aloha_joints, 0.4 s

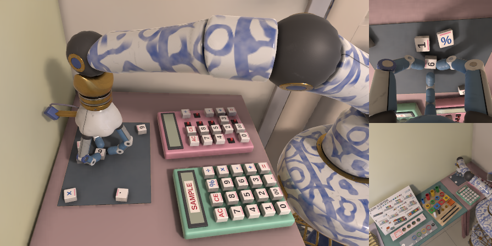R joints -21 62 -51 67 47 70 94, 645 -48 14, 0 0 -100, -55 -83 0, 22, tips 0 -20 133, 17 11 133, -15 8 132. Torso joints 516. Base. Camera 561 385 505, -16 -73 -67, -99 11 11
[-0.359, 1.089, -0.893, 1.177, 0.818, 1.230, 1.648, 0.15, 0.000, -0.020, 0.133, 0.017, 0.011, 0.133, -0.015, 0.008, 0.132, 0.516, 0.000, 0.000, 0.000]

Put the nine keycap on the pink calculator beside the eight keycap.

[-0.359, 1.083, -0.896, 1.173, 0.813, 1.238, 1.651, 0.05, 0.000, -0.018, 0.132, 0.015, 0.008, 0.132, -0.014, 0.008, 0.132, 0.516, 0.000, 0.000, 0.000]
